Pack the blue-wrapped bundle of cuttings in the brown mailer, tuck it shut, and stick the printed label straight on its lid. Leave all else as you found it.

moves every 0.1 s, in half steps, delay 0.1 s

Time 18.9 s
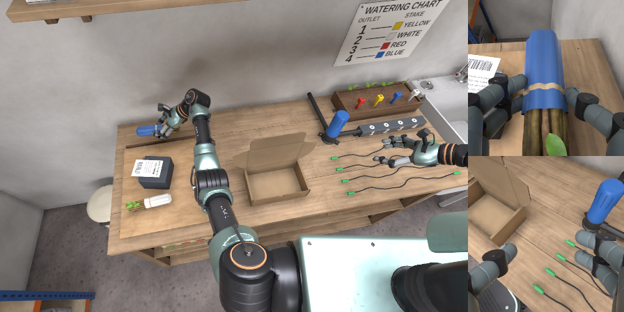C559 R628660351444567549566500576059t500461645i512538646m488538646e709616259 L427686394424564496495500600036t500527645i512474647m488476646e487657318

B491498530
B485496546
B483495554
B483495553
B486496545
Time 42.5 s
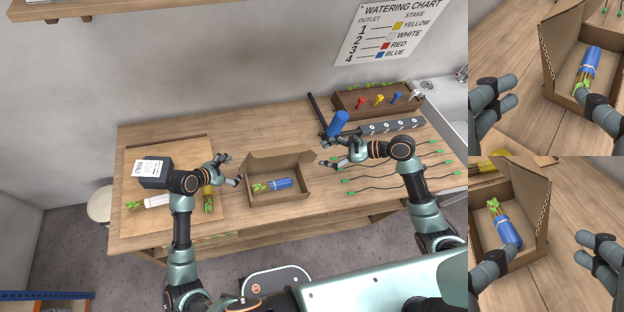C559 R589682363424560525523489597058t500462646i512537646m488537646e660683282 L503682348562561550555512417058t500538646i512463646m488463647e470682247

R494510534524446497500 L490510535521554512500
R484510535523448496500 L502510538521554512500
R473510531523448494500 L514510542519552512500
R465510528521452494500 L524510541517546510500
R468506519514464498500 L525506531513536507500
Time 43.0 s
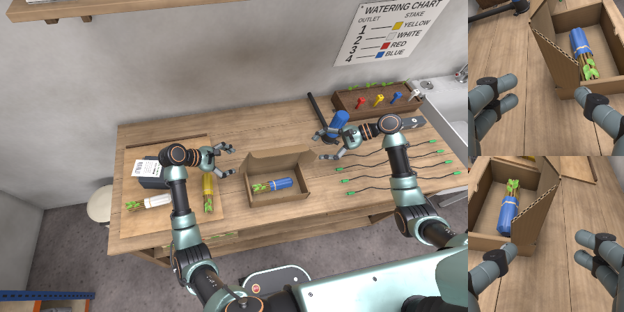C559 R586686372420560497473468591058t500462646i512537646m488537646e645679300 L502686357576560525505532405058t500538646i512463646m488463647e476677270

R475502509510476497500 L522502518507524507500
R488500501506490499500 L512500505504510504500
R496498498 L504498498
hold
L500498498
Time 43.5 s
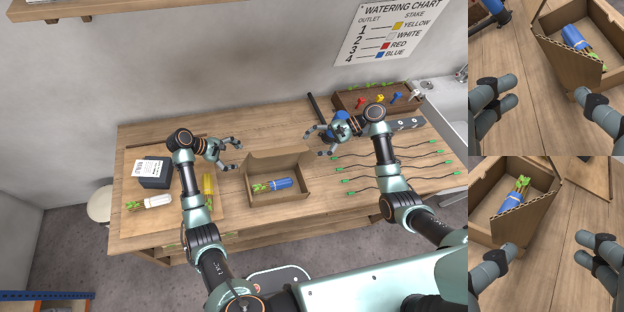C559 R581687375422561486455461581058t500462646i512537646m488537646e636675307 L506687362577562514486538409058t500538646i512463646m488463647e482673280

hold
hold
R496498496 L504498496
R491498491500500498500 L509498493
R486498484 L515498488
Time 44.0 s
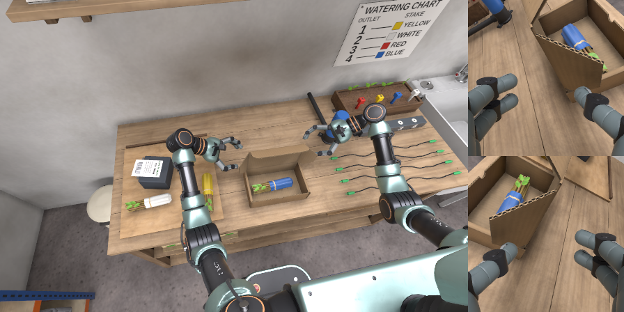C559 R581687375422561486456462581058t500462646i512537646m488537646e636675307 L507687362577562514486538409058t500538646i512463646m488463647e482673280

R482498478 L520498484500502498500
R479498474 L526498483
R477498473 L530498481
R474498475 L532498483
R474498475502500500500 L532498485502500500500
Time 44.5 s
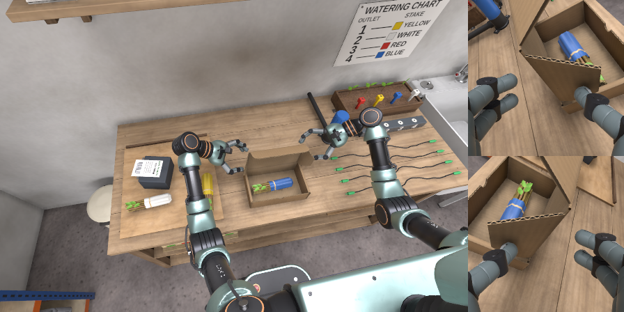C559 R576687370423562487455462581058t500462646i512537646m488537646e633678304 L512687359578562513485538409058t500538646i512463646m488463647e485676277

R476498475510500501500 L530500485510500501500
R483502472518500504500t500501500 L524502480518500502500
R491506467527500507500 L519504472528500505500
R500510464535500508500 L514508465536500506500t500499500
R506512460542500506500 L510512461542500506500
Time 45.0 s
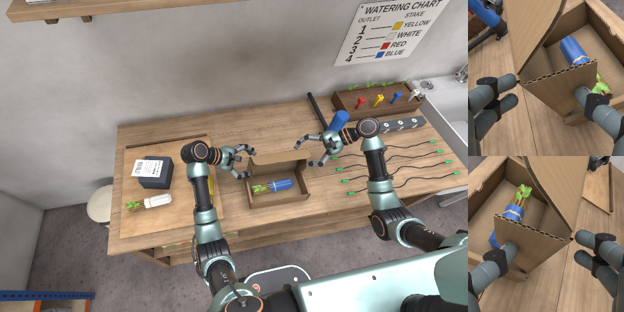C559 R571688363421562494456451575058t500462645i512537646m488537646e631684295 L519688355576561521484549414058t500538645i512463646m488463647e490682270

R506516460544500507500 L506516460544500507500
R506520462543500509500 L506520462544500507500
R506522466541500508500 L506524466544500505500
R505524468541500508500 L507526469542500504500i500502500
R505528470541500508500i500498501 L505528470542500506500
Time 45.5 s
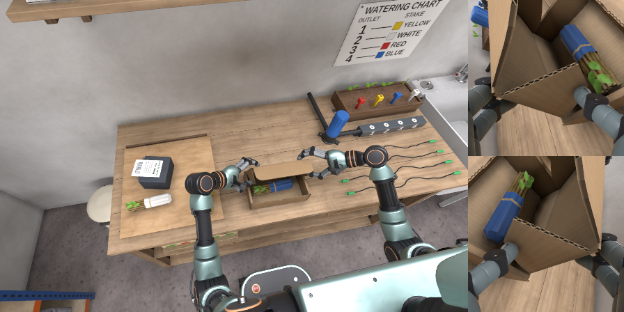C559 R572692354418554517460423550058t500462646i512538646m488537646e639692273 L521692345572553544480577440059t500538645i512461646m488463647e488690246

R505530474542500504500 L505528472541500510500i500503500
R504526478538498498500 L503526476537500514500
R506516483532498487500i500497500 L500518482526502523500i500504500
R507510487527498475500 L497510488517502532500
R507502491524496464500i500496500 L495504491510502541500i500505500
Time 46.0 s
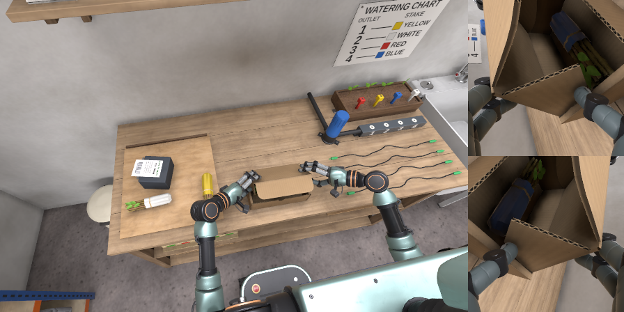C559 R574699348417545534459411519059t500462646i512539647m488537646e643693255 L521699339567544560468590469059t500538646i512461647m488463647e490692228

R509500493521496458500 L495500491505504547500
R509500495523496458500i500496500 L495500491507504547500
R509502495524494462500i500496499 L495502491509506543500i500504500
R507506491523490470500 L497508490512510537500
R505510490525488476500 L499510490515512532500
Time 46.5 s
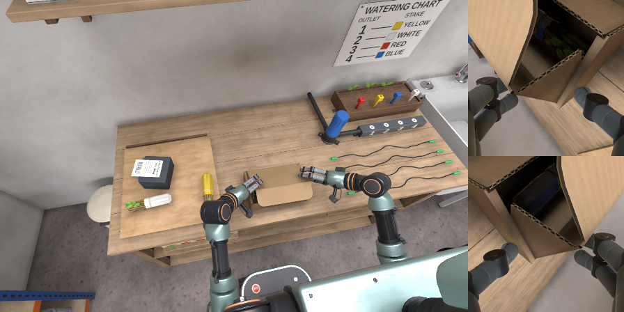C559 R576700347435563543430429498058t500462646i512538647m488537646e629694250 L520700337547562562434572478058t500538646i512462647m488463647e502694228

R503512492524488482500 L499512492516512524500
R501514494520488486500i500497499 L501514494516512518500i500504500
R500510496515490490500 L500510496513510513500
R500506496511494495500 L500506496507506509500
R502504498
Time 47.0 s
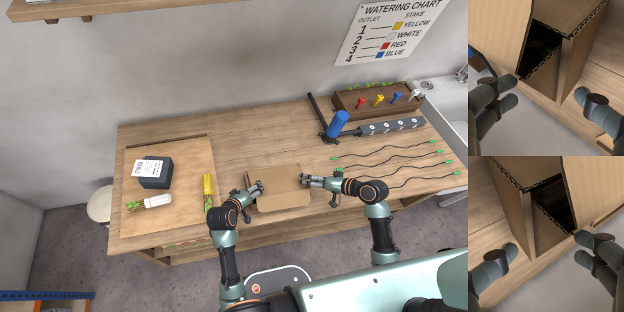C559 R577703346440564549421443477057t500462646i512536646m488537646e623694244 L519703336541563566419558495057t500538646i512463647m488463647e508694224

hold
L500500498502500500500i500503499
hold
Ri500497500
R500496498 L500498498
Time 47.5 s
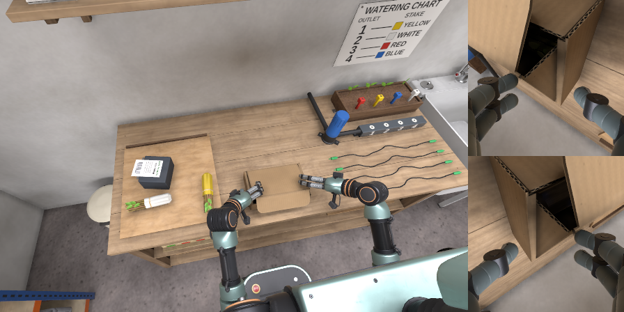C559 R577704346440563549421444475057t500462646i512537646m488537646e624694243 L519704336540562567418557497057t500538646i512464647m488463647e508694223

R500490502 L500490502
R499480508i500498501 L499480508i500502500
R498466520i500501501 L496466520
R497458528 L495458530
R499454530496502502500i500502500 L498458538496504498500i500499500
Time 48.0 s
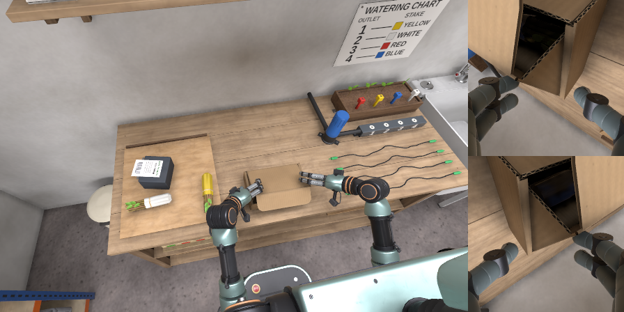C559 R577700348440563549421444475057t500462646i512535647m488537646e624694247 L519700338540562567418556497057t500538646i512465646m488463647e507694227

R499452528487506505500 L505462547491508493500i500498500
R496454520477514512500 L522474557483514488500
R489456509466520517500 L543488567476522481500
R484458500460522518500 L561502571470526477500
R480458496456524519500 L571512570466528476500
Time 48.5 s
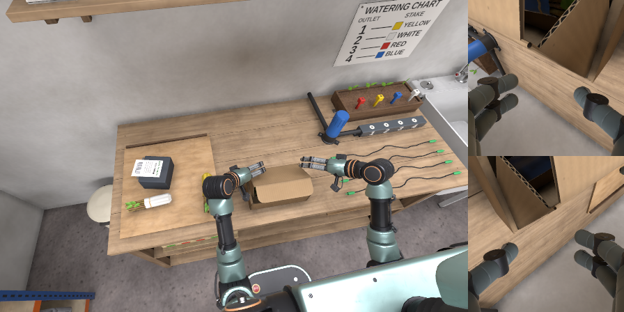C559 R575688354440566544424435493058t500462646i512537647m488537646e621694263 L523693352552566554423563498057t500538646i512464646m488463647e506692252

R480466496456524519500 L572524558468528479500
R481468494455524521500 L573530550472526479500
R481474490458522520500 L571538536474522479500
R481476488456522519500 L572542526476522481500
R479482488455524521500 L559538512481516486500
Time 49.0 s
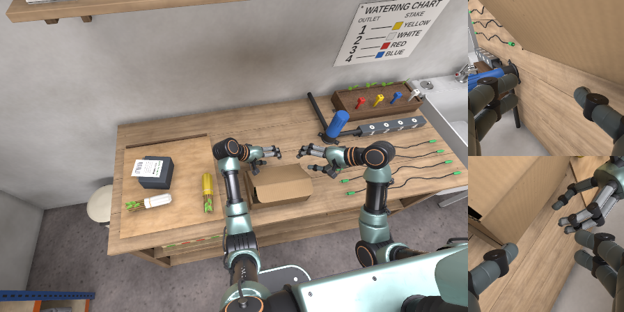C559 R570680353435570530440429537058t500462646i512537647m488537646e616691276 L543700367576562519437578495057t500538646i512464646m488463647e511680279

R479486486455526521500 L540528504487510491500
R478492480453526521500 L522516498492506495500
R478494478453524521500 L508504497
R479502474453524521500
R479508472455526521500
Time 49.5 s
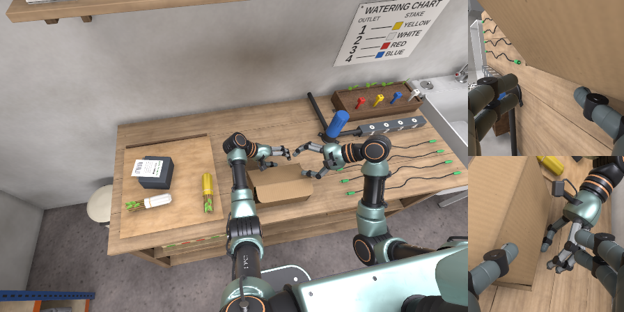C559 R564677349427567516466445576058t500462646i512537647m488537646e615690280 L553707369582557505443582492057t500538646i512464646m488463647e513674287

R479512468455526521500
R480516464458524520500
R483516468466518517500
R490512477477512512500
R495506487487506505500
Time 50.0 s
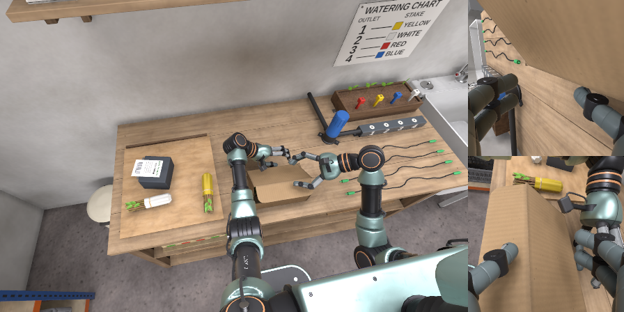C559 R558680341419558508493476597058t500462646i512537647m488537646e614692271 L553707369582557505443582492057t500538646i512464646m488463647e513674287

R499502494496502502500
hold
R500498498
hold
R500502498 L500498496
R500508498 L501502494
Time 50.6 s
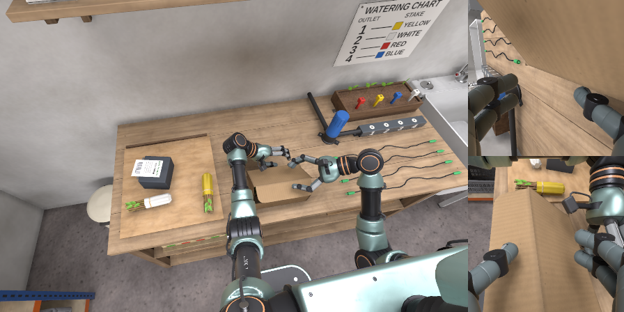C559 R558681339418556507496481598058t500462646i512537647m488537646e614692269 L553707369582558505443582492057t500538646i512464646m488463647e513674287

R502516498500498500500 L499504492502498500500
R502522496 L499506492
R500522496504496500500 L499506492500498500500
R498520498508494501500 L499506494500498500500
R498518500510492499500
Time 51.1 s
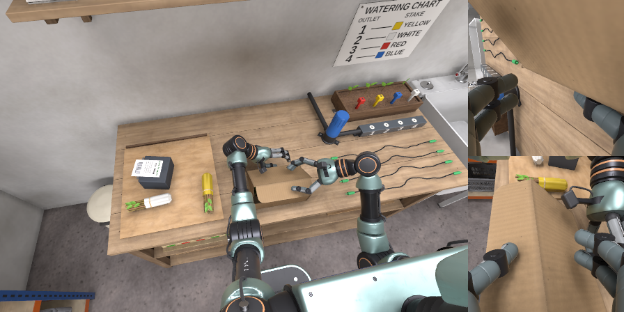C559 R558686339417556506494480598058t500462646i512537647m488537646e616693267 L553708368582558506443582492057t500538646i512464646m488463647e514675285

R498514500512492497500 L500500496
R496512504512492499500
R495510506512492499500
R497510510
R497510512
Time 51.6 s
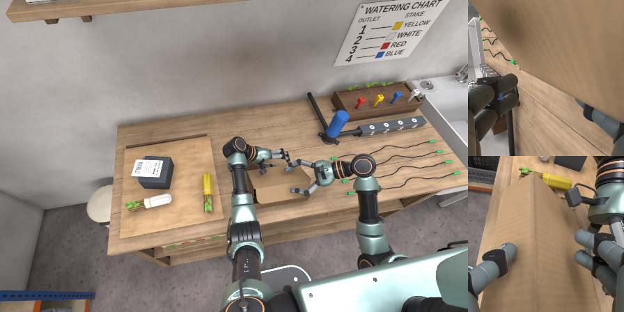C559 R557690340417556506487471595059t500461646i512537647m488537646e616693266 L553709367581558507443582492057t500538646i512464646m488463647e514676284

R499516512496504500500
R503522510486512501500 Lt500501500
R503526508480516502500t500504500 L500498498
R503528506480514502500t500506500
R504530500488510501500
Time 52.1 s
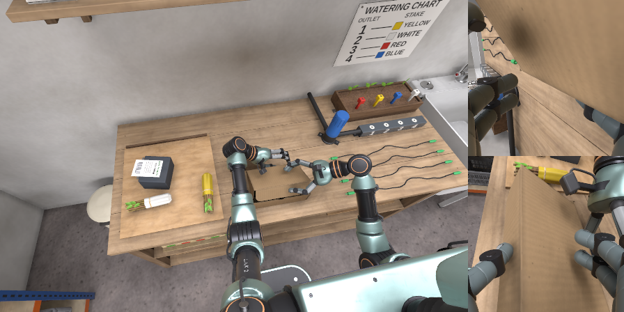C559 R557695342417556505492479598063t500457646i512537647m488537646e618693267 L553709368581558507443582492058t500539645i512464646m488463647e514676284

R500532496500504500500t500509500 Lt500499500
R499532494510496499500t500510499
R497530494516492498500t500511499
R496524496518490498500t500511499
R496518496516492500500t500506499i500498499m500497500
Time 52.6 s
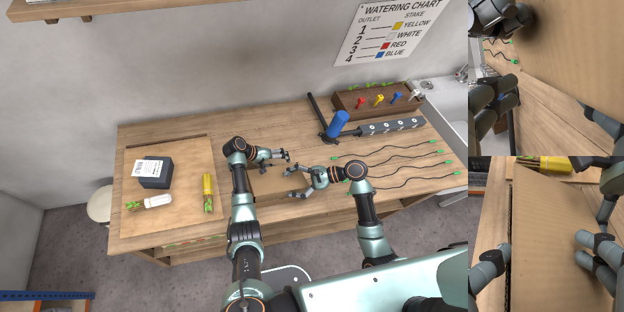C559 R558703341417556505492479598063t500458646i512537647m488538646e619694263 L553709368581558507443582493058t500539645i512464646m488463647e513676284

R498512498t500510499i500493499m500492500
Rt500515498i500489498m500487499
Rt500517498i500489499m500486499 Lt500499500
hold
Rt500513498i500499500m500488499 Lt500498500
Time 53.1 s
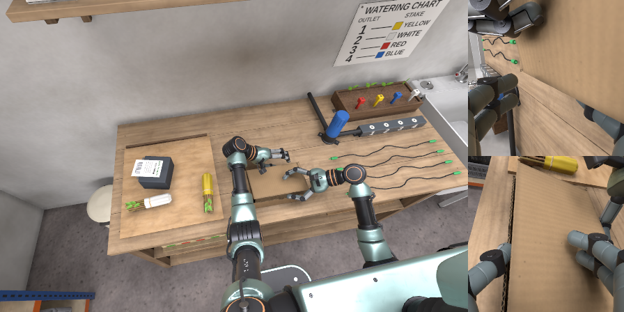C559 R557705340417556507489472595057t500459646i512528645m488539646e619694261 L553709368581558507443582493058t500539645i512464646m488463647e513676284

R498502502t500510498i500503500m500490499 Lt500497500i500501500m500502500
R498502500t500507499i500506501m500493500 Lt500490500i500510500m500510500
Rt500499500i500514502m500502501 Lt500488500i500512500m500512500
R500502496t500491500i500521501m500510500 Lt500488500i500512500m500512500
R501502492t500490500i500520500m500512500 Lt500494500i500505500m500506500
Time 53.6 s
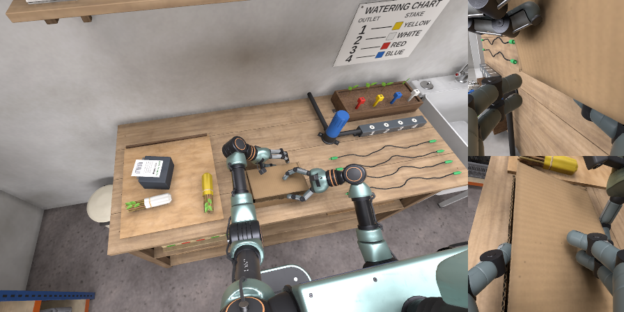C559 R557705340417556507489471595060t500458645i512531646m488539646e619694260 L552709368581558507443582493047t500534646i512470647m488470647e513676284

R501502490t500491500m500512500 Lt500494499i500503500m500504499
R501502488498500502500t500493500m500506500 L500496498t500496499i500502500m500503499
R501504488498500504500t500498500m500502500 L500494502t500491498i500506499m500506499
R501506488496500502500 L499492506t500488497i500509498m500509498
R501510488496500502500m500499500 L495482508498496498500t500500501i500499500m500499500
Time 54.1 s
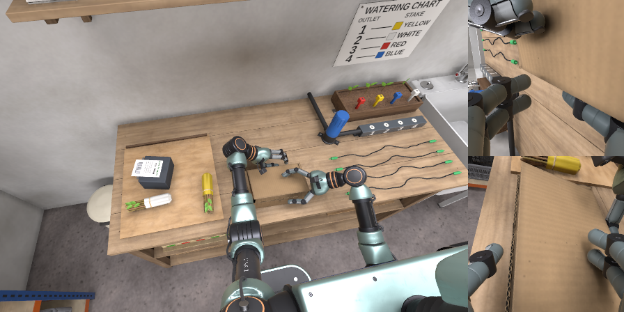C559 R558706338417555506489473596088t500446645i512550646m488552647e620694258 L553709368582558507443582492029t500524645i512477646m488478646e514676284

R501514488496500502500t500501500 L488470503494492497500t500504501i500497501m500496501
R501518488494502501500m500495501 L475462493487482493500
R501518488492502501500m500493501 L464460482479472488500
R501518488m500491501 L453462473471464485500
R501518490494500499500m500489501 L445462468468456482500
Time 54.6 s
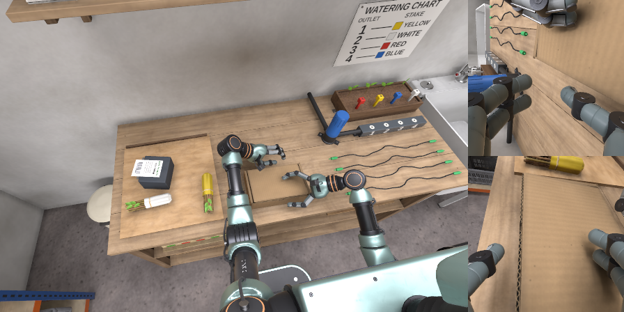C559 R558709336415553505490476597089t500448645i512551646m488557646e621694256 L548701368583554512449583477029t500524645i512478647m488477647e510678282

R501514492494500499500m500488501 L445466468466456482500
R503512494492500499500m500486501 L447468468466456480500
R503506494m500484501 L445470468466456480500
R503498494m500482501 L445472466466456480500
R511480495492504497500m500481501 L447474464466454482500
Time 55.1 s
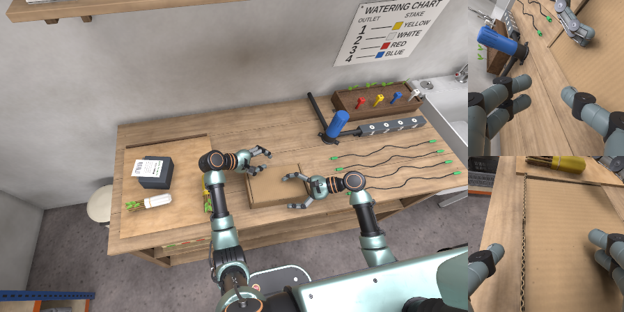C559 R558710335415552504491476597090t500448645i512551646m488559645e622694256 L533692360582547531481575437030t500524645i512478647m488477647e500686266

R522460498490506499500m500482501 L448474462466454482500
R540440504488510501500m500496501 L448474460466456480500
R557430510488514499500m500507500 L450474462466456480500
R569424513488518499500m500510500 L451476465466456482500
R575418514486520501500 L449476464466454482500
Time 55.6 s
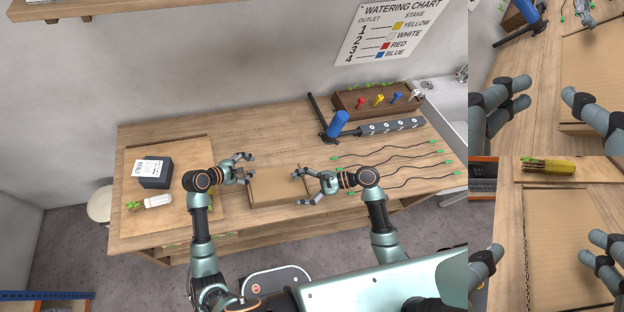C559 R566698336416554506498485599082t500447645i512551646m488543647e632694259 L518685350573547550524551417030t500524645i512478647m488477647e485689249

R573420514486518501500 L450476462466454480500
R567426511486518501500m500502500 L452476463468456480500
R551440509490514501500 L451476467468456482500
R538456506494510501500 L453476467468458482500
R520476502496506500500 L463482474475466485500
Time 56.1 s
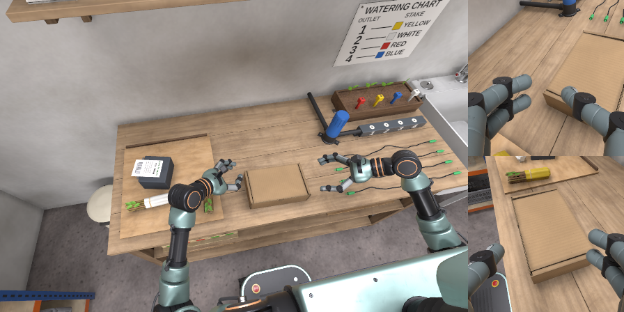C559 R584679340418556513514497599086t500448645i512551646m488550647e668682271 L504679341557554562564517425030t500524645i512478647m488477647e463679233

R506492501498502500500 L476488483483478490500
R500498500 L487492491490488495500
hold
hold
hold
